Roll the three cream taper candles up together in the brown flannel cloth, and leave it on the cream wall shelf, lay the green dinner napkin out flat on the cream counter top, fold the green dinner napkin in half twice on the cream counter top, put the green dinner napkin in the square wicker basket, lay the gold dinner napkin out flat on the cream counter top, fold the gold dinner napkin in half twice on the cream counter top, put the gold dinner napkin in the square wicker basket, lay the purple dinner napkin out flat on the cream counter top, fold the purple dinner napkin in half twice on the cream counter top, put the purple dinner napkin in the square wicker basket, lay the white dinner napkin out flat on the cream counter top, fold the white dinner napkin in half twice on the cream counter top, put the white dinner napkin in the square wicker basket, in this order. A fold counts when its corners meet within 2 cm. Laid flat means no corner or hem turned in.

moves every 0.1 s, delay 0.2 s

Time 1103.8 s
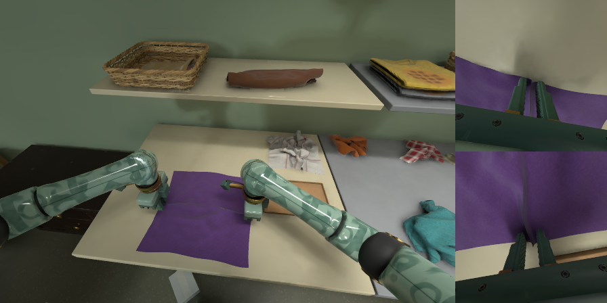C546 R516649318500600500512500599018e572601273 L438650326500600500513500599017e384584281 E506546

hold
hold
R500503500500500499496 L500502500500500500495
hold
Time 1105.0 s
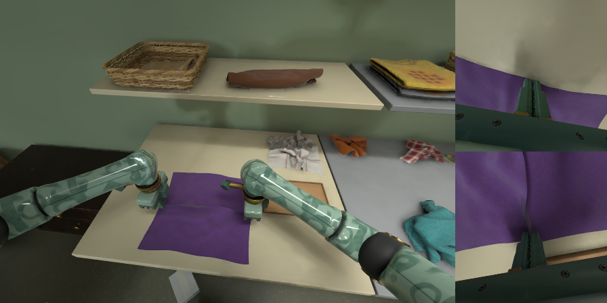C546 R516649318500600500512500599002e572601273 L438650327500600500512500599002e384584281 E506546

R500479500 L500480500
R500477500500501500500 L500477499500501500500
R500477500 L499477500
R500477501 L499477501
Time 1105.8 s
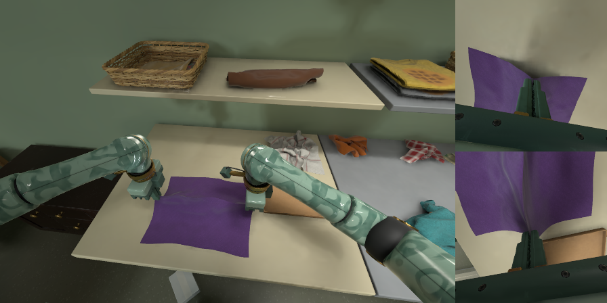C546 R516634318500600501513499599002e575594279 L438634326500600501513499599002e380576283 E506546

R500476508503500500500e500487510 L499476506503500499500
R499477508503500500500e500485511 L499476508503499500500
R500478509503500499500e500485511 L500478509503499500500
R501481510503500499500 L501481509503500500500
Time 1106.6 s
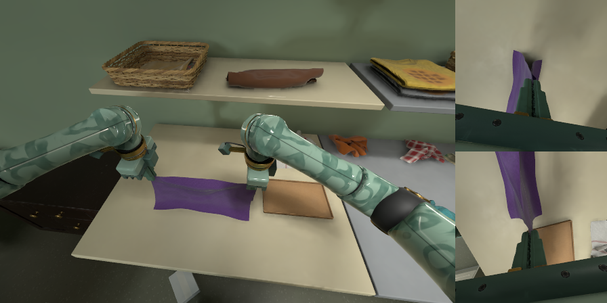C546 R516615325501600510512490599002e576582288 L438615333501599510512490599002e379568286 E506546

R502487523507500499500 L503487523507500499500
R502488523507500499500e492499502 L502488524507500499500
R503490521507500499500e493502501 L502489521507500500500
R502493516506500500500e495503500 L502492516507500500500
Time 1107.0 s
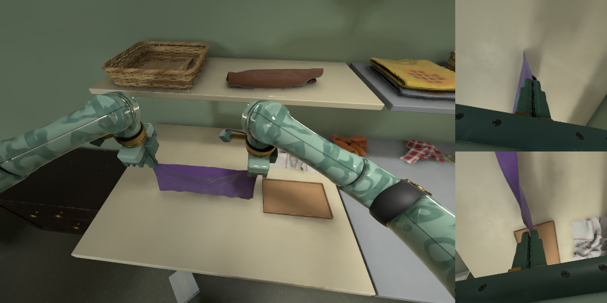C546 R517609333502598518512481597002e575579290 L439609341502598518512482598002e381567289 E506546

R501495512505500500500e496502500 L502495511505500499500
R501497506 L501497506
L500499501501500500500
hold
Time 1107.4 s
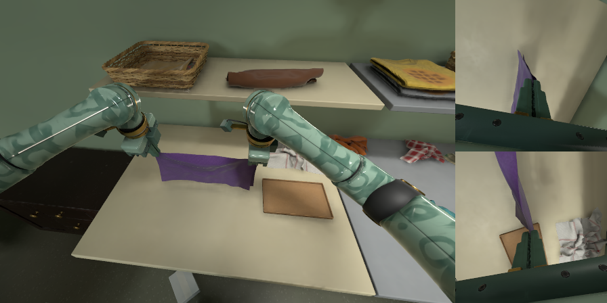C546 R518606341503596526512473596002e572580290 L440606349503596526512473596002e383567290 E506546

L500500499
hold
hold
hold
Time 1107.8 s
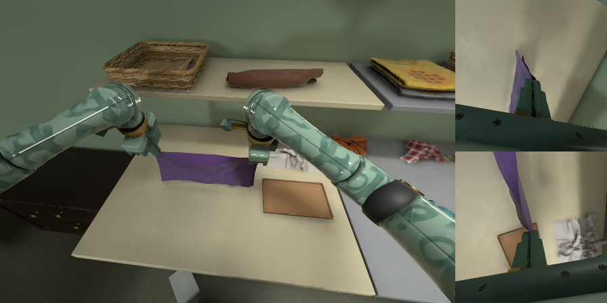C546 R518605341503596527512473595002e572580290 L440606349503596527512473595002e383567290 E506546

hold
hold
hold
hold
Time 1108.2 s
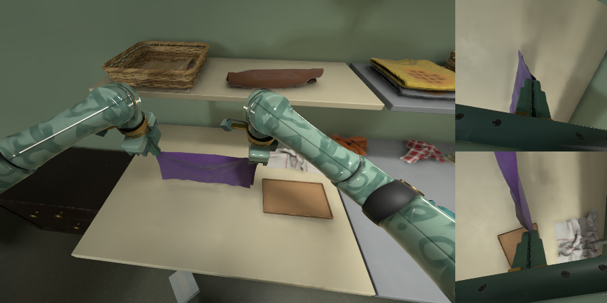C546 R518605341503596527512473595002e572580290 L440606349503596527512473595002e383567290 E506546

hold
hold
hold
hold
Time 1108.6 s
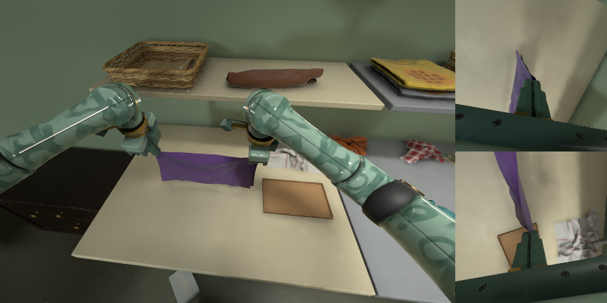C546 R518605341503596527512473595002e572580290 L440606349503596527512473595002e383567290 E506546

hold
hold
hold
R499499496501499503500 L500491496501499503500
R498498492501498506500 L499482492501498507500
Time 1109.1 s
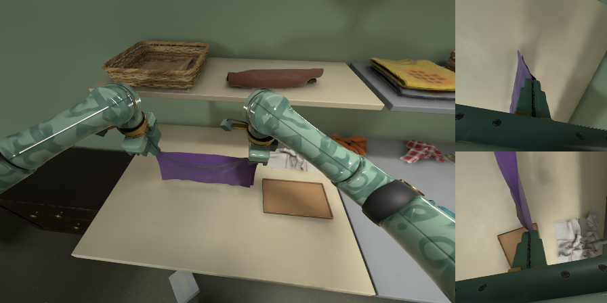C546 R518605341503596527512473595002e572580290 L440606349503596527512473595002e383567290 E506546

R499497488501497509500 L499474488501497509500
R498497486501497510500 L501468486501497510500
R497497487501497510500 L501465487501497511500
R495496489502497511500 L502463488502497511500
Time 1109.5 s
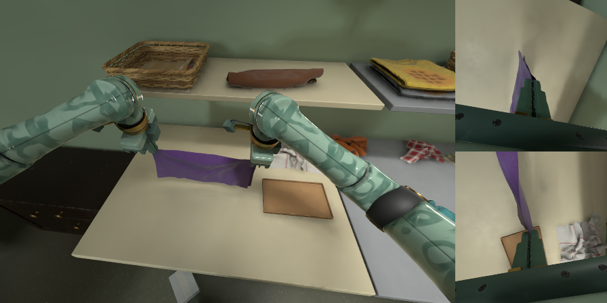C546 R517605338495596529511472595002e575583288 L440599346495596529512472595002e383563293 E506546

R495495491503497511500e505518485 L503462489503496512500
R495495492503497511500 L504462490503496512500
R496497493502497510500 L504468492502497511500e513454510
R497498495502497508500 L502477495502497509500e511462506
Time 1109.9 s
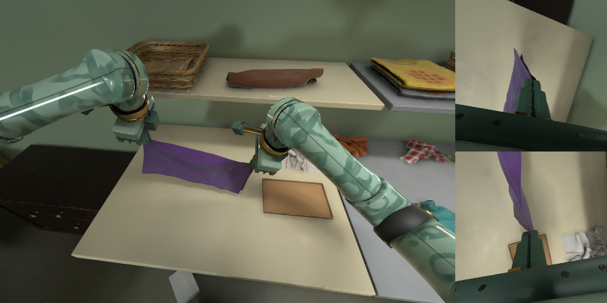C546 R515603334478593531512471595002e579589282 L440584341479592532512470595002e387548299 E506546

R498498497502498505500 L500488498e506478502
R499498499501500501500 L499497499
R501496500499502495500 L498507500499502495500
R502494501498503489500 L498517501498504489500e483525490
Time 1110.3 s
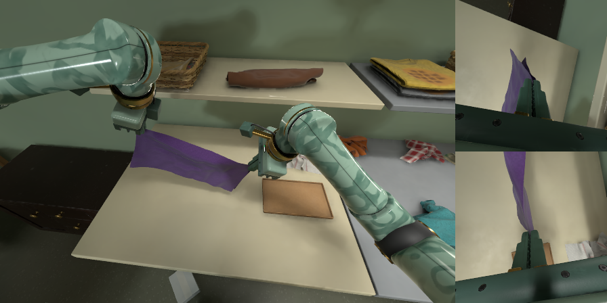C546 R514602332466588533511469594002e580594277 L441574339466588533512469594002e391533302 E506546

R503489502498504485500 L496527503498505484500
R504484502499505483500 L494533503499506482500
R505482501499506482500 L494534502499506482500e475543472
R505481500498506482500 L496532501499505483500e479535472
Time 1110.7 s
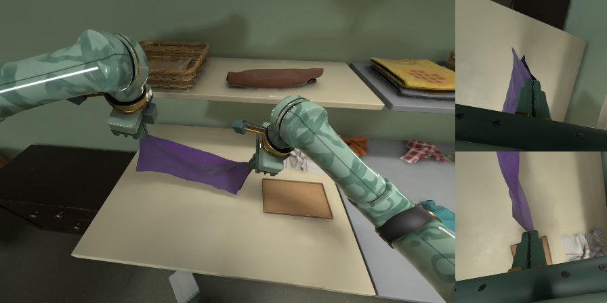C546 R515599332480593532511470595002e579586284 L441581340480593532512470595002e385542298 E506546

R503481500498505484500e494442523 L499527501499505484500
R501481500498504487500e492442518 L501522501499505486500
R499481500498504488500e487445514 L502519500499504487500
R498482500499504488500 L503517499499504488500
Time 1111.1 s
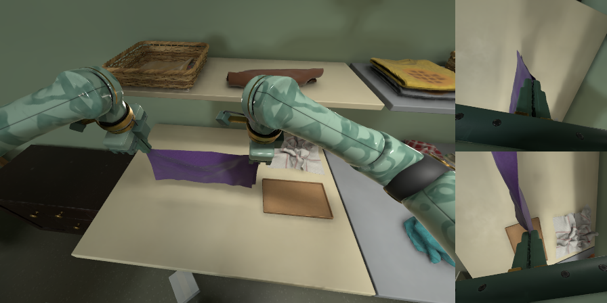C546 R516592332507595531511469594002e577564296 L439595341506595530512470595002e376557287 E506546

R497485500499503490500 L502512499500503489500
R498489500499503492500 L502508499500503491500
R500494499500502495500 L501504499500502495500
R501500500500500499500e499494500 L500500500500500499500
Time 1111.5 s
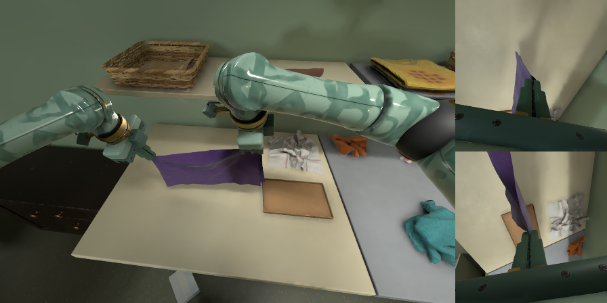C546 R516584333525593527511469594002e571544300 L440602340525593527512469595002e372561280 E506546

R501510502500498505500e510510498 L500498503500498504500
R502520505500497510500e518530496 L499498505500497509500
R504529507500496512500e520547493 L499498508500497512500
R505534509500496513500e519554489 L499498510500496513500
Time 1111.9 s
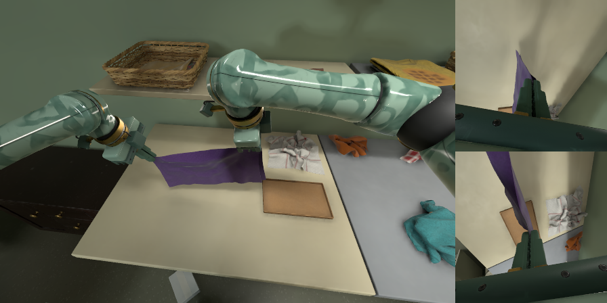C546 R516585333527593527512469594002e570541300 L440603341527593527511469595002e372562279 E506546

R504532512500497510500e512547488 L500501512500497511500
R502527512500498507500e505537489 L501505513500498508500
R501521511500499505500 L501507511500498505500
R501515509501499504500 L500507508500499503500
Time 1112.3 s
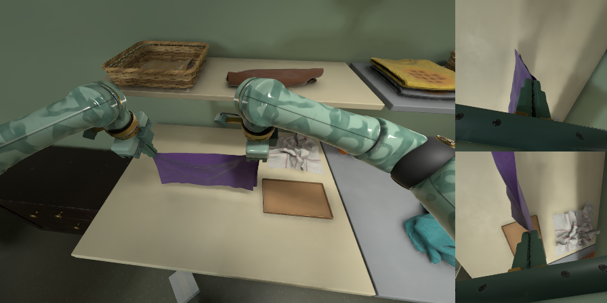C546 R517598337509596527512472595002e577561296 L439603345509596527512472595002e377561287 E506546

R501508505 L500504505500500502500
hold
R499499499500500500500
hold
